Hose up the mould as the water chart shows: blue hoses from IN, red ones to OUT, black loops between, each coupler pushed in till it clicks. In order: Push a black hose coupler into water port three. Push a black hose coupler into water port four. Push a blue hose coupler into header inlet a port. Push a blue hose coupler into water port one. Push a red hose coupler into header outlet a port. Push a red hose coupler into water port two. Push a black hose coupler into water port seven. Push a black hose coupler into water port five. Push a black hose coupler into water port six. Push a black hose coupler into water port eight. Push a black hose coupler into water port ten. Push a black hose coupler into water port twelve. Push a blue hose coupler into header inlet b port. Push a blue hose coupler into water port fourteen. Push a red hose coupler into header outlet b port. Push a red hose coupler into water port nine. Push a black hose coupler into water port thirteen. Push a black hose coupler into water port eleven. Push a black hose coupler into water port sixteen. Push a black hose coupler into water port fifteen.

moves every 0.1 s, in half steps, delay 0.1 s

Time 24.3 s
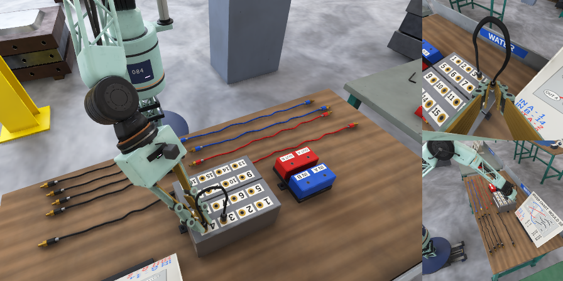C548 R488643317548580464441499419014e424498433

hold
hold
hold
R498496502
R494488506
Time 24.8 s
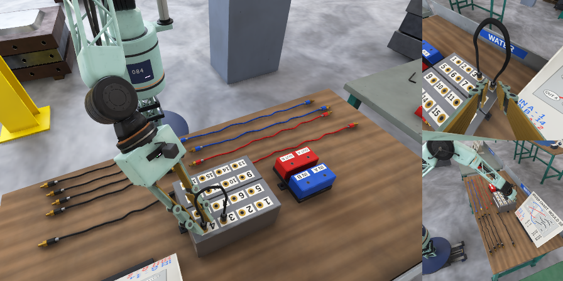C548 R488643317548579463441499419026e424498433

R487476517502498502500
R482470531504494504500
R485470545507488511503
R491478562513480517500
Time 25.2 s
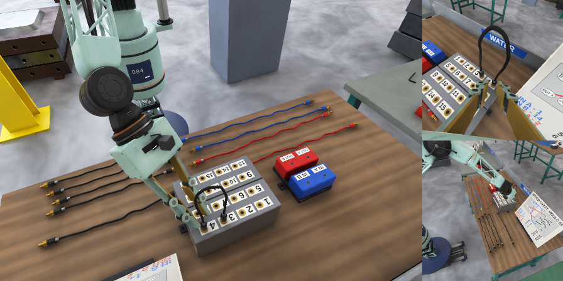C548 R485638321548581466443499418026e422491438

R502490580516472525500
R507500591518464533500
R511506601519460540500
R510512607519460546500
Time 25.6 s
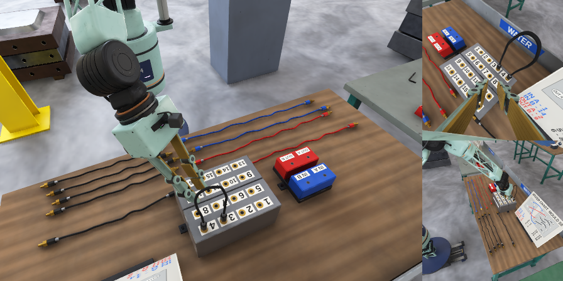C548 R486636339537591483463498407029e428486443

R514510613516460551500
R518514614514462557500
R516520611510464561500
R516526605507468565500
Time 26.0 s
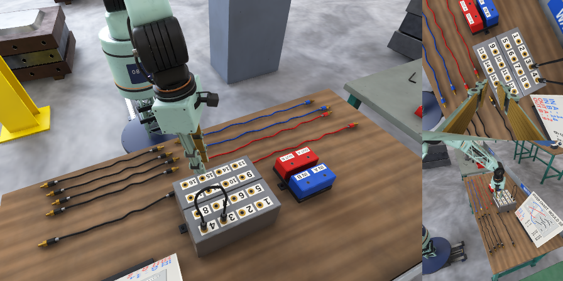C548 R489638363506600497491498400029e445484452

R519528602503470566500
R521534596499472566500
R521536596495472566500
R521540592491474566500
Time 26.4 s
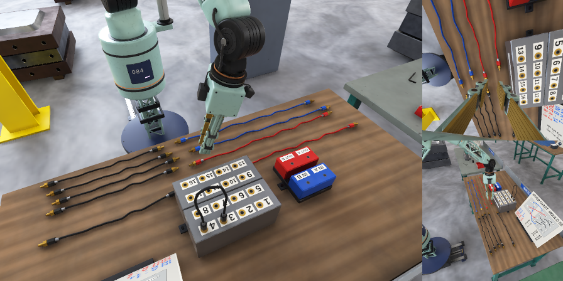C548 R492644382469595496511499401029e464489460

R524542588487474565500
R520544582484474559500
R517548573484478551500
R510548559487484539500
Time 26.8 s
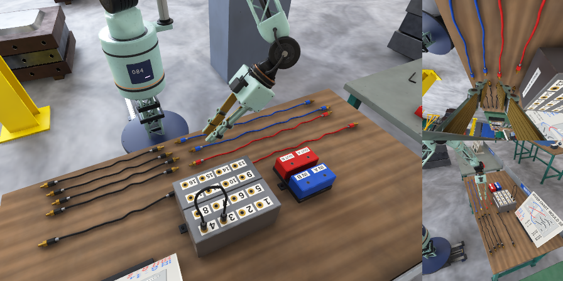C548 R496654403432570476533499406029e498507474

R505548538492490523500
R498538522497496512500
R497528510
R500516504
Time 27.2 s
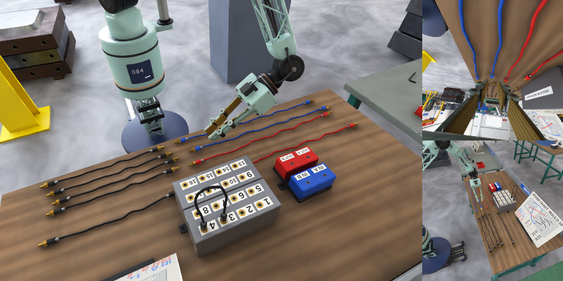C548 R497662410424557468539500408029e507518477

hold
hold
hold
R492504497
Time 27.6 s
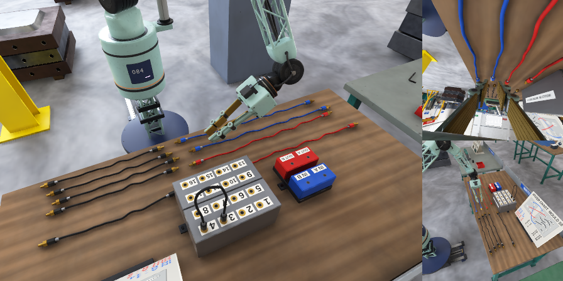C548 R497664411424557468539500408029e507518477

R484508495
R475514488
R467518486
R463522485
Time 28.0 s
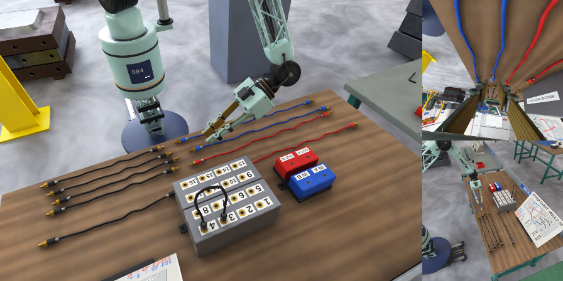C548 R493666409424557468538500408029e505519474

R465524487
R473524490
R480520493
R490514495
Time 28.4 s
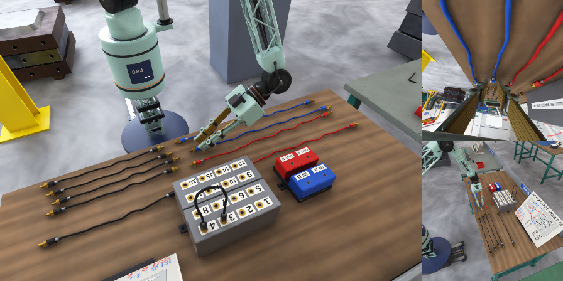C548 R486671406424557469538500408029e504521470

R494508498
hold
hold
hold
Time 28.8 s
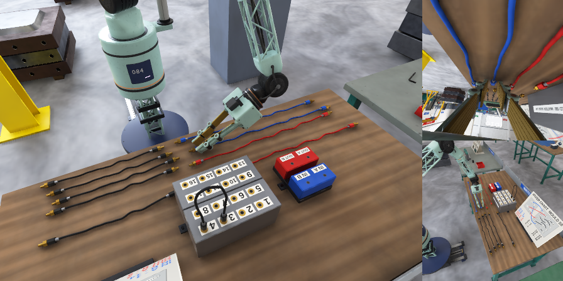C548 R485672406424557468538500408029e504522469

R500500500500500498471
hold
hold
hold
